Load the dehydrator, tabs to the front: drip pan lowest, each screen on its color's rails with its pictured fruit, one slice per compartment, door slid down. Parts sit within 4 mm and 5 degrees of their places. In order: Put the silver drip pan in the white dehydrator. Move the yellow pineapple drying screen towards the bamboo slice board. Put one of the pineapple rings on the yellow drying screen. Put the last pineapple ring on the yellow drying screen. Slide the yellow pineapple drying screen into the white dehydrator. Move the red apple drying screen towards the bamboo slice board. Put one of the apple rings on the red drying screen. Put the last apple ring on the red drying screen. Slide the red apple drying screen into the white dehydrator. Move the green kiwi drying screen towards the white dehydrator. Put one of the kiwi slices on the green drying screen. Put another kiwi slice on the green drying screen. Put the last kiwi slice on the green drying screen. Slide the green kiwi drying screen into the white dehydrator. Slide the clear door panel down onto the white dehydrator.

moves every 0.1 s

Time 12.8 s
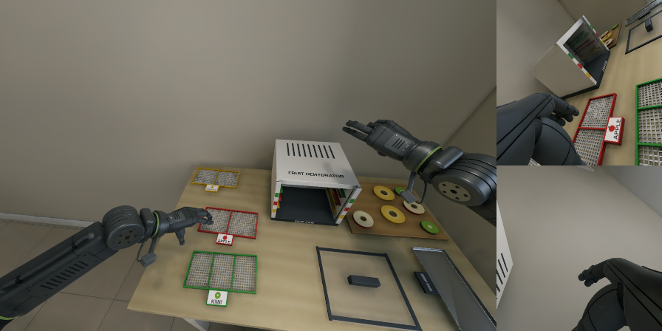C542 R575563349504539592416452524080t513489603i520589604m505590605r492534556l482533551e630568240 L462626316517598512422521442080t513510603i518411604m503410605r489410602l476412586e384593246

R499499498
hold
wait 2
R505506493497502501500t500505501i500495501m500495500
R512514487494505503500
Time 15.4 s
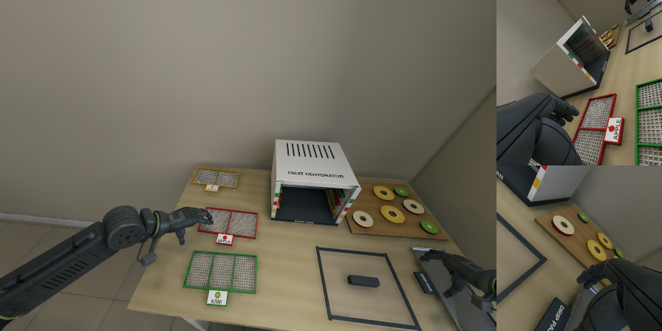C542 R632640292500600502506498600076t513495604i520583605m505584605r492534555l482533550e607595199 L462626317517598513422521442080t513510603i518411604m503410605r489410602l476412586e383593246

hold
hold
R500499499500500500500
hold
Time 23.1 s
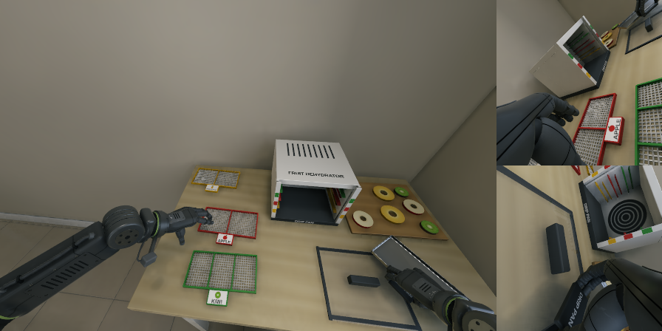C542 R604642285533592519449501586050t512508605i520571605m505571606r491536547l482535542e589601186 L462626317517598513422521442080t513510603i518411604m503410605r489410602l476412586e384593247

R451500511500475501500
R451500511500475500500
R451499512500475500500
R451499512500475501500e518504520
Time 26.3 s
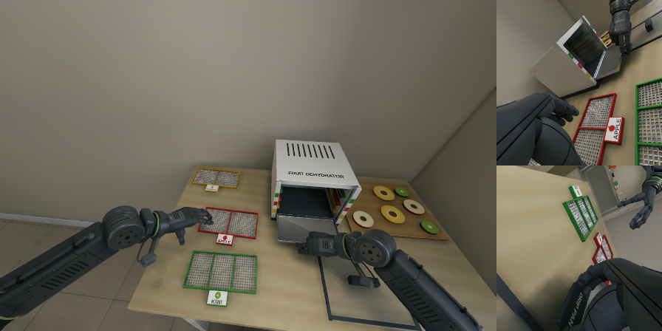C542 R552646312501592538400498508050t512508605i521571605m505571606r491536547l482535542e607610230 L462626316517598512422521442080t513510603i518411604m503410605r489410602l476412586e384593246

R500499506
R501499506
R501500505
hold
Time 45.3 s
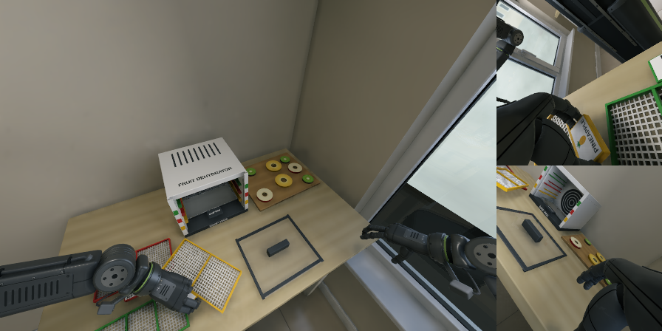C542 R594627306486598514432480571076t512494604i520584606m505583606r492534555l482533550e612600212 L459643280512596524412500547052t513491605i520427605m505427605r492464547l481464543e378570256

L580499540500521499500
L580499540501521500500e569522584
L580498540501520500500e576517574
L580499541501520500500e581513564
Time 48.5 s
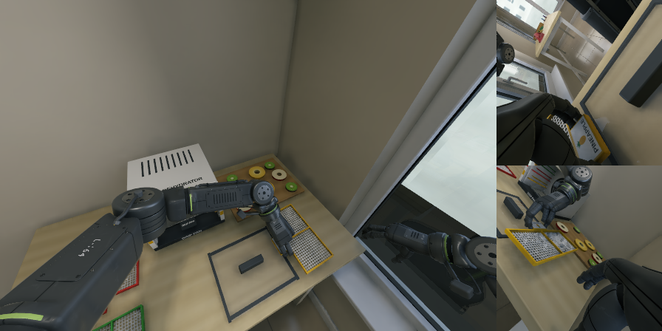C542 R594627305486598514433480571076t512494604i520584606m505583606r492534555l482533550e610599211 L527643315524596512455500589052t513491605i520427605m505427605r492464547l481464543e443583302

B516467502
B510479501
hold
hold
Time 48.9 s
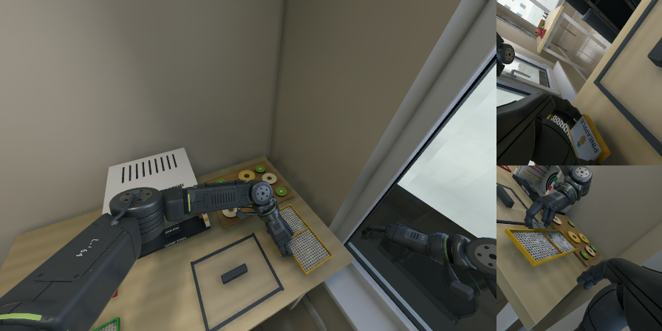C542 R593627305486598514432480571076t512494604i520584606m505583606r492534555l482533550e609599210 L526643315524596512455500589052t513491605i520427605m505427605r492464547l481464543e441583302

hold
hold
hold
hold
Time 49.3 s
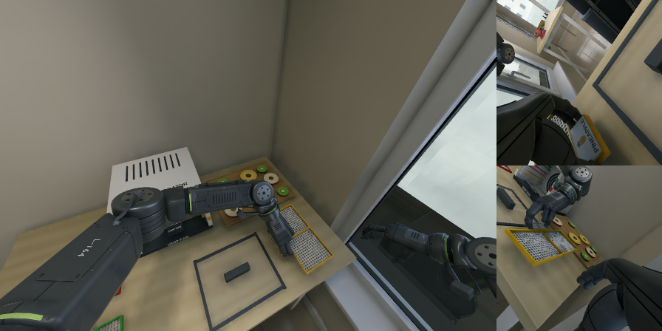C542 R594626306486598515432480571076t512494604i520584606m505583606r492534555l482533550e612600212 L527643316524596512455500589052t513491605i520427605m505427605r492464547l481464543e444583303

hold
hold
hold
hold
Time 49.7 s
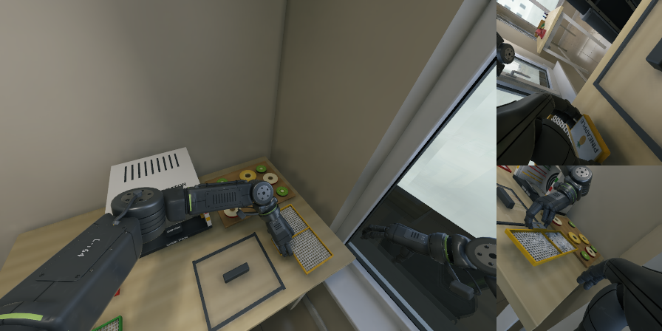C542 R594627305486598514432480571076t512494604i520584606m505583606r492534555l482533550e611600211 L527643316524596512455500589052t513491605i520427605m505427605r492464547l481464543e443583303

hold
L501505499499500502500
L501510498498500504500
L502515498497500506500
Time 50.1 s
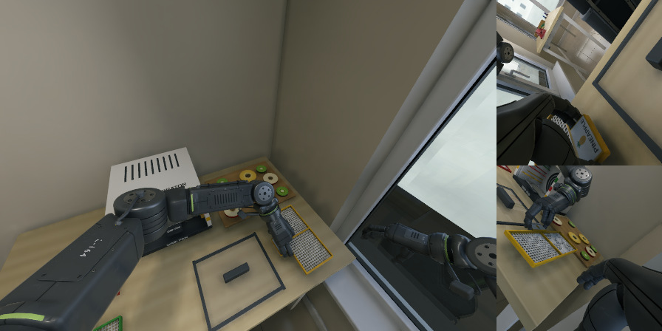C542 R594627305486598514432480571076t512494604i520584606m505583606r492534555l482533550e611600212 L527644316523597511455500589052t513491605i520427605m505427605r492464547l481464543e445583303

L502516498497500507500
L503516498497500507500
L503514498497500506500
L501510498498500504500
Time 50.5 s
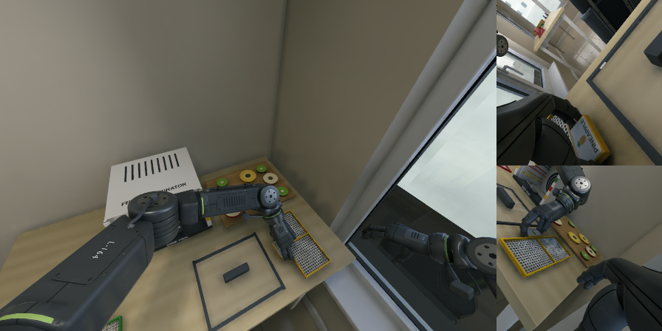C542 R594627305486598514432480571076t512494604i520584606m505583606r492534555l482533550e611600212 L528649315515599508455500589052t513491605i520427605m505427605r492464547l481464543e451585302

hold
hold
hold
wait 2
Rt501495499i500505499m500506500 Lt500482498i499510500m500509499
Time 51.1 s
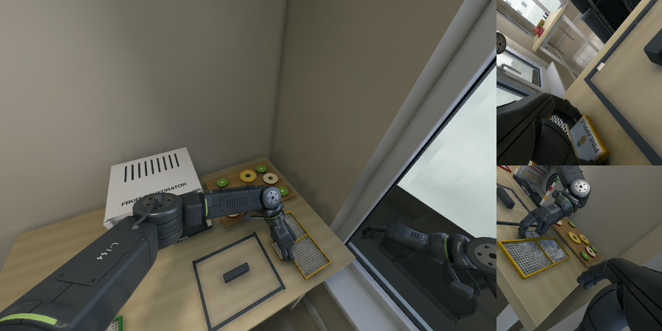C542 R594627305486598514432480571076t512494604i520584606m505583606r492534555l482533550e611600212 L528651315513599506455500589052t513491605i520427605m505427605r492464547l481464543e453586302

Ri500506499 Lt499500500i500501500m500501500
Lt500501500i500499500m500499500
Lt500501500i500498500m500498500
Lt501501500i500497500m500498500
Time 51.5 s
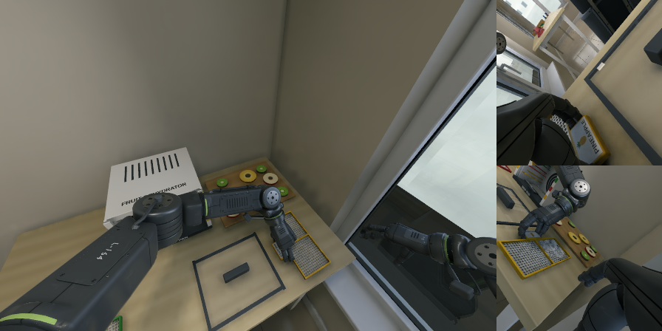C542 R594627305486598514432480571080t513489603i520588605m505589606r492534555l482533550e611600212 L528651315513599506455500589057t513495605i520424605m505424605r492464547l481464543e453586302

Lt500501500i500497500m500497500
Lt500509499i500492500m500492500r500501503l501502502
Lt500512499i500492500m500489500l500501502
Lt500509500m500492500r500502506l500501504
Lm500498500r500500504l500501502
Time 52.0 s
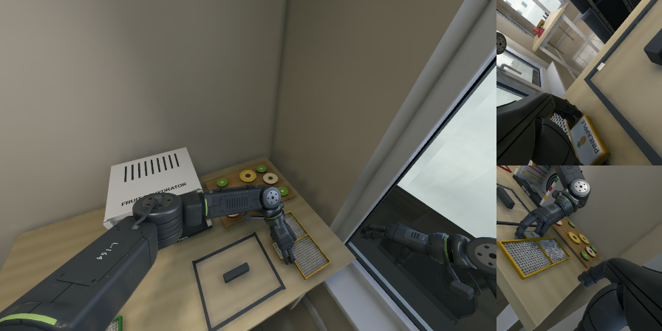C542 R594627305486598514432480571080t513489603i520588605m505589606r492534555l482533550e611600212 L528651315513599506455500589077t513505604i520415605m505414605r492466550l482466545e453586302

Li500501500m500502500r500500502l501502503
Lr500500502l501501503
Lr500501503l500500503
Ll500500502
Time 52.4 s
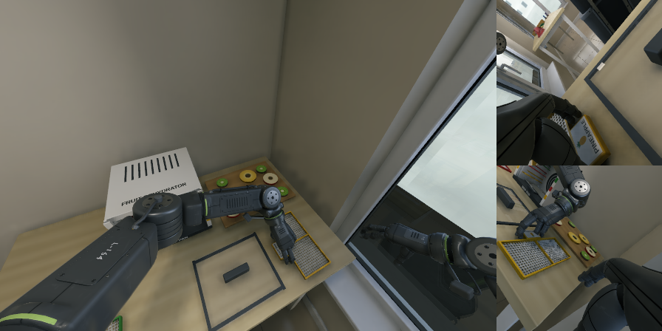C542 R594627305486598514432480571080t513489603i520588605m505589606r492534555l482533550e611600212 L528651315513599506455500589077t513506604i520416605m505416605r492466554l482467549e453586302

hold
hold
L499493499
L499482499
L495468498500498500500e487483507
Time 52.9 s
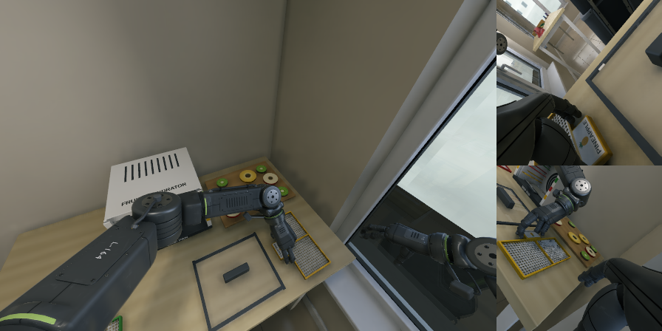C542 R594627305486598514432480571080t513489603i520588605m505589606r492534555l482533550e611600212 L528649315513599506455500589076t513506604i520416605m505416605r492467555l482467550e452585302

L488456497499494499500e473477509
L475450496499487499500e455473508
L461448493498479498500
L451448490497473497500
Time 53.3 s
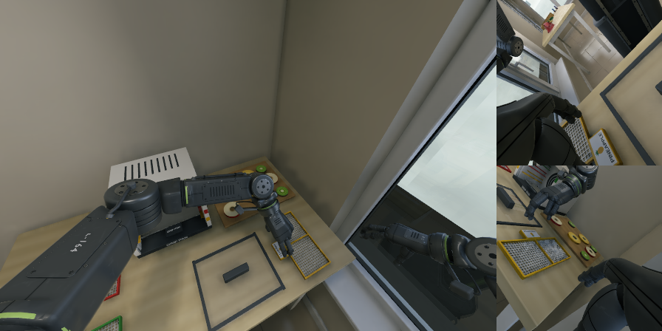C542 R594627305486598514432480571080t513489603i520588605m505589606r492534555l482533550e611600211 L522635314513599507445501583076t513506604i520416605m505416605r492467555l482467550e438577304

L446448489496470496500
R493499503 L445449489496469496500e421473477
R485501510499499499500 L444451490495469496500e425472470
R471502522499498498500 L443453493495469496500
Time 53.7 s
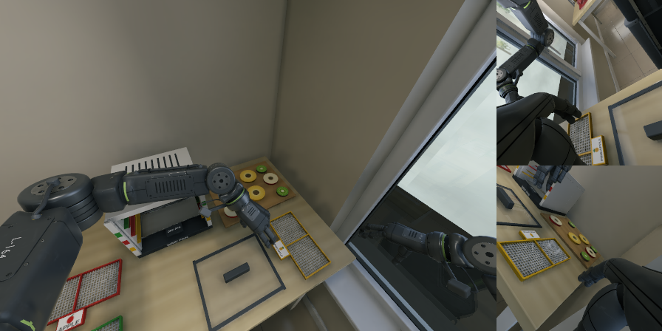C542 R592627307486598514432480571080t513489603i520587605m505589606r492534555l482533550e612600213 L505618311514599509420506559076t513506604i520416605m505416605r492467555l482467550e412568298

R456504534498497497500 L442456498495469496500
R444504544498496497500 L440459505496469496500
R436504550498495497500e508502570 L438463511496469496500
R433504552498495497500e495511577 L436466516496469497500
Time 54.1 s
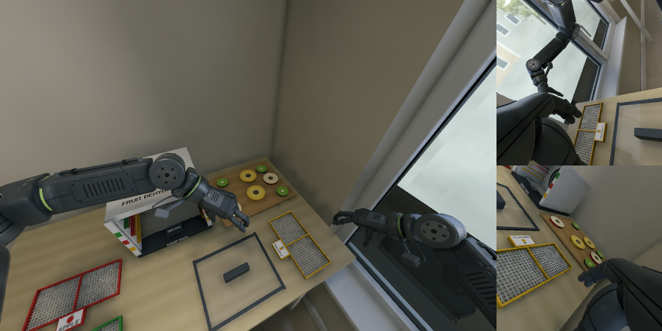C542 R579628318488599511429484569080t513489603i520587605m505589606r492534555l482533550e616599230 L488605312516598510406512531076t513506604i520416605m505416605r492467555l482467550e391561283

R432504553498495496500e479520580 L436469519496469497500
R432504553498495496500e465525580 L436470520497469497500
R431504554498495496500e455523579 L436470521497469496500
R429504554498495497500e453512578 L435470521497469496500
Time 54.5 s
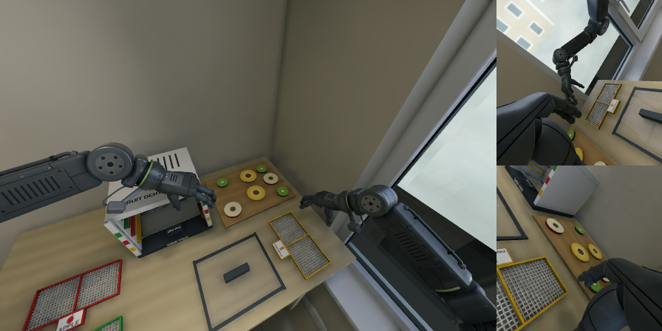C542 R555631337492600506424490565080t513489603i520587605m505589606r492534555l482533550e608606256 L465594319516598512402517491076t513506604i520416605m505416605r492467555l482467550e380556265

R429504554498495497500e449505575 L435470521496469496500
R430504554498495497500 L436470521496469497500
R430504554498494496500 L436470521497469497500
R432504552498494496500 L439470521497471497500
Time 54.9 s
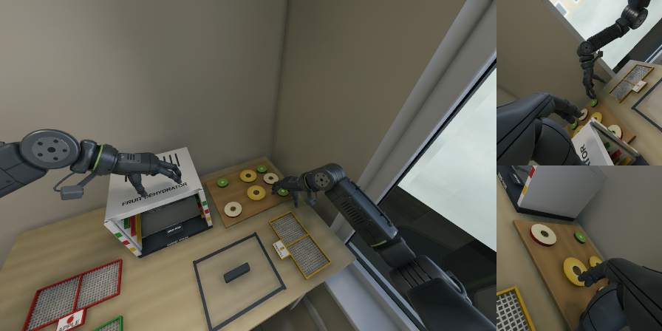C542 R532633355496600502421495561080t513489603i520587605m505589606r492534555l482533550e590607279 L443584326516598513412520457076t513506604i520416605m505416605r492467555l482467550e375553251

R435504549499495496500 L443472519497472497500
R444503542499496497500 L452476516498476498500
R456502532500497498500 L464482511498482499500
R472501521 L477488507499488499500
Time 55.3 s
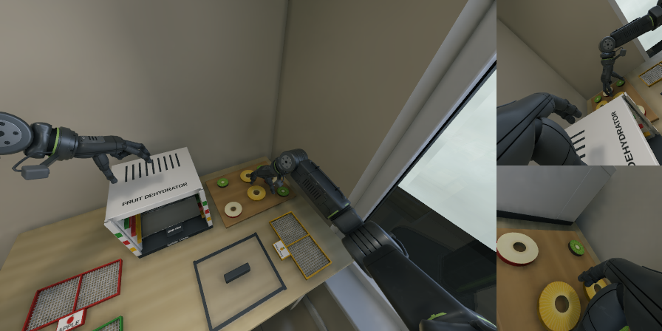C542 R514634370500600499417500556080t513489603i520587605m505589606r492534555l482533550e570601295 L426576332515598515429521433076t513506604i520416605m505416605r492467555l482467550e374552244

R485500510
hold
L501498499
hold
